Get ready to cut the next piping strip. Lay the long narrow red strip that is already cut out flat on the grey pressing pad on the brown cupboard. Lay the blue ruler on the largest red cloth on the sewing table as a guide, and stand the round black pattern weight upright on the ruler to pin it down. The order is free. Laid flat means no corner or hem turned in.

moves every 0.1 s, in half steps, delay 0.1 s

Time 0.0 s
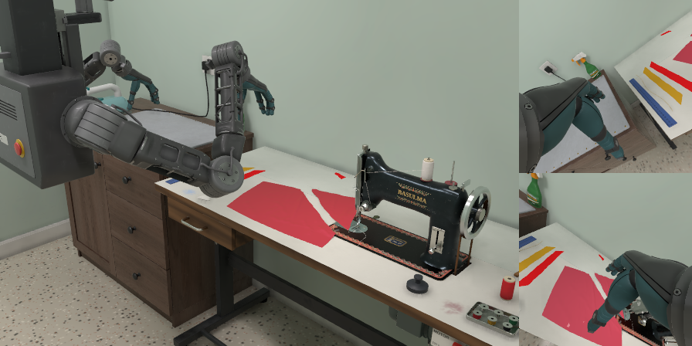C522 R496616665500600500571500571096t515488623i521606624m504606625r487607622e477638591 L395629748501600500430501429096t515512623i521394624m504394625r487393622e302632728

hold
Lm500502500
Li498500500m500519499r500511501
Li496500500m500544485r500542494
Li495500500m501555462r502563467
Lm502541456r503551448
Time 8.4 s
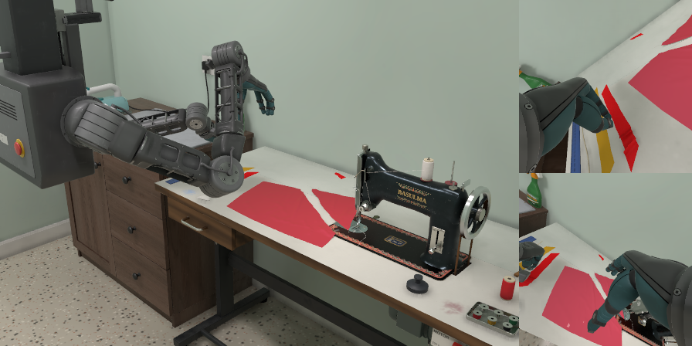C522 R496616665500600500571500571096t515488623i521606624m504606625r487607622e477638591 L469677720500600500434500425000t515464625i517451625m507457575r490460566e363646707

L486518486i498486501
L477530477t500507499i499490499
L472536471502498500500
L472536471i500499500
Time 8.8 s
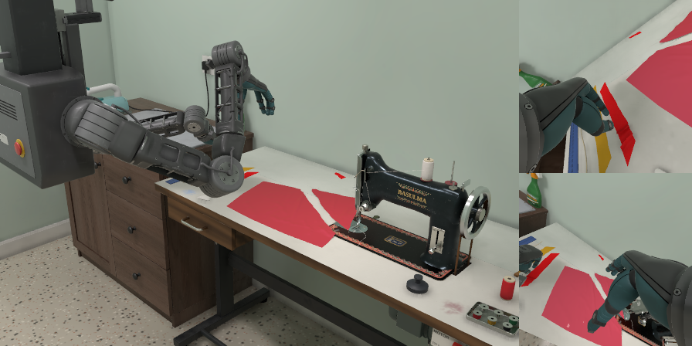C522 R496616665500600500571500571096t515488623i521606624m504606625r487607622e477638591 L467680717500600500434500425006t515468624i515439626m507456575r490460566e360649707

L475536473
L481528478
hold
L498512498
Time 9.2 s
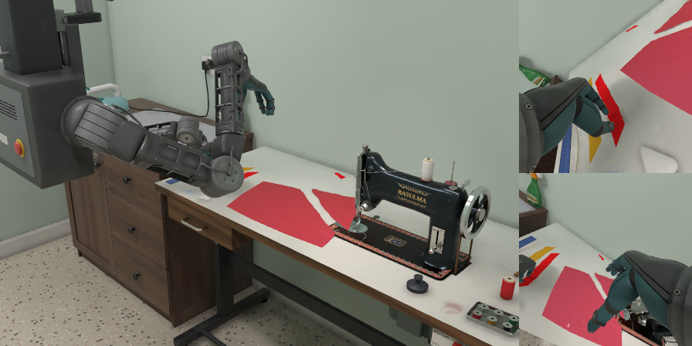C522 R496616665500600500571500571096t515488623i521606624m504606625r487607622e477638591 L462687712501600501434501425007t515469624i515437626m507456575r490460566e356653705

L500522502
L500532500
L500530498
L500524500500500498500
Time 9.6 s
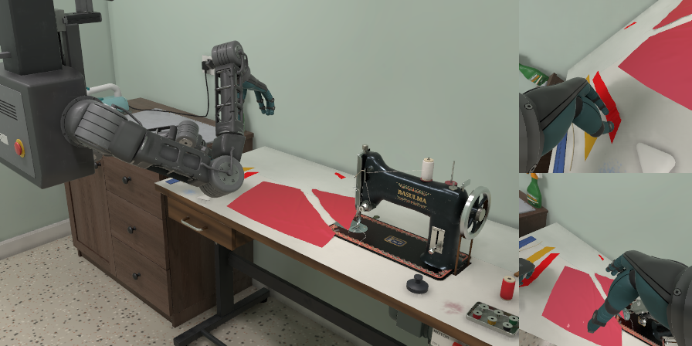C522 R496616665500600500571500571096t515488623i521606624m504606625r487607622e477638591 L462691712500600501434501424007t515469624i515437626m507456575r490460566e355655704

L500522500
L500516500
L500508500
Li500499500
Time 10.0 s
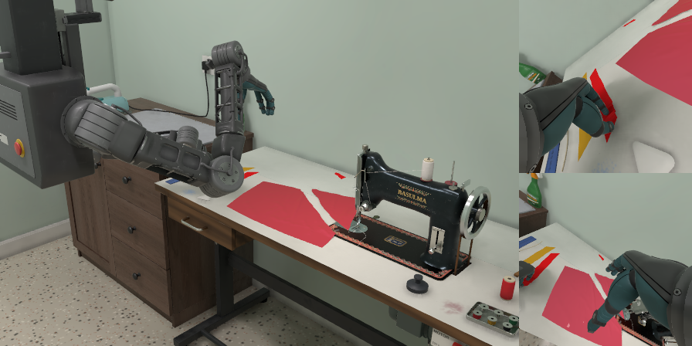C522 R496616665500600500571500571096t515488623i521606624m504606625r487607622e477638591 L462694712501600501434502424008t515470624i515438626m507456575r490460566e354656703

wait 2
L498508500500500502500t500496500i500505500
hold
Lt500495500
Lt500496500i501506500
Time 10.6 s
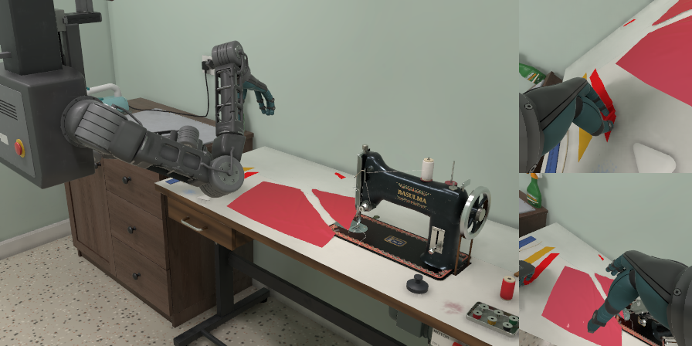C522 R496616665500600500571500571096t515488623i521606624m504606625r487607622e477638591 L462694712501600501434501425003t515467624i516441626m507456575r490460566e354656703

Lt500496500i501506500
L496508496498500502500t500496500i501507499
Lt500496500i501508498e500496504
Lt500496500
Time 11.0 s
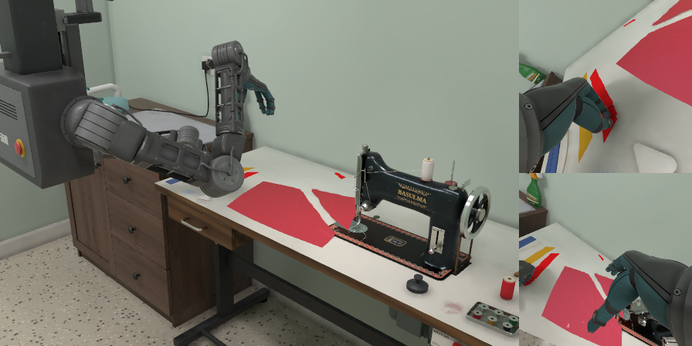C522 R496616665500600500571500571096t515488623i521606624m504606625r487607622e477638591 L462694712501600501434501424000t515462624i516446626m507456575r490460566e354656703

Lt501496500
L498506498t501498500i501505499
Lt501496499m500500499
L498504498t501491497i502510497m500500497r500500497
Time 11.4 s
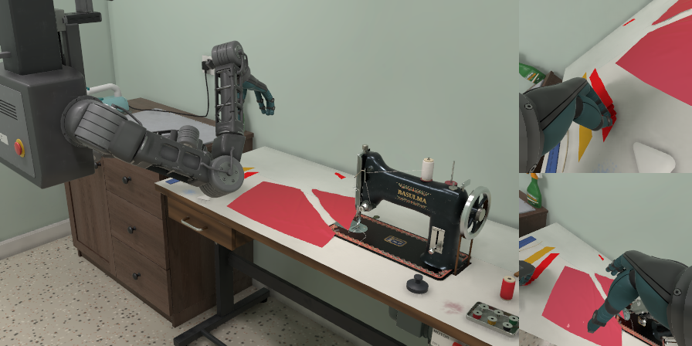C522 R496616665500600500571500571096t515488623i521606624m504606625r487607622e477638591 L462694712501600501434501425000t515461625i516447626m507456575r490460566e355655704

L498498498t501489496i502512496
L498490498m500500497r500500497
L502474502m500500497r500500497
L505460505m500500497r500500497
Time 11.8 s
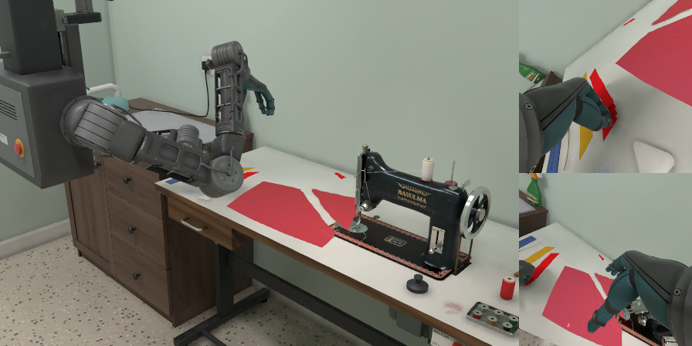C522 R496616665500600500571500571096t515488623i521606624m504606625r487607622e477638591 L462693712500600500434500425000t515460625i517448626m507456571r490460563e355655704

L509446509m500500497r500500497
L509438511m500500497r500500497
L511438511m500500497
L509446509m500500497r500499497
